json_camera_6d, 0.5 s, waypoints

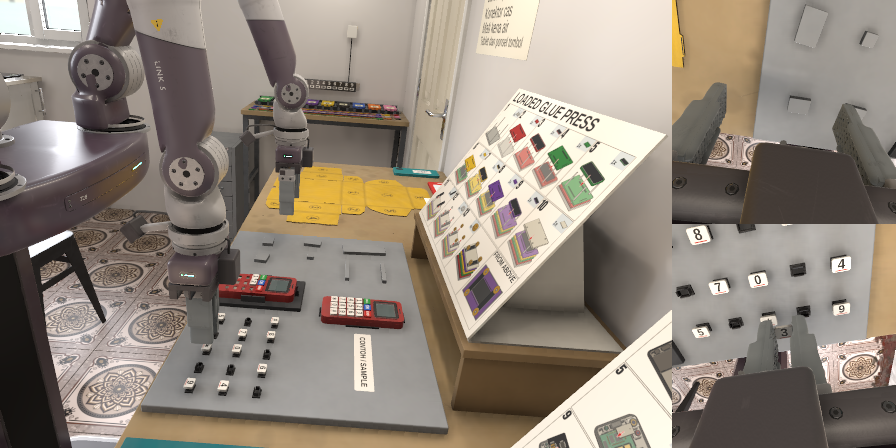R -174 139 595, -7 92 39, -3 38 -92, 15. L -98 -50 954, -6 92 39, -3 39 -92, 94. Base. Camera 1274, 7 -92 -39
{"right": {"position": [-0.174, 0.139, 0.595], "rotation": [0.997, 0.071, 0.002, -0.025, 0.384, -0.923], "gripper": 0.015}, "left": {"position": [-0.098, -0.050, 0.954], "rotation": [0.998, 0.063, -0.004, -0.028, 0.387, -0.922], "gripper": 0.094}, "base": [0.000, 0.000, 0.000]}

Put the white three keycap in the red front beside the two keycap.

{"right": {"position": [-0.148, 0.092, 0.696], "rotation": [0.997, 0.076, -0.007, -0.035, 0.385, -0.922], "gripper": 0.012}, "left": {"position": [-0.098, -0.050, 0.954], "rotation": [0.998, 0.063, -0.004, -0.028, 0.385, -0.922], "gripper": 0.094}, "base": [0.000, 0.000, 0.000]}
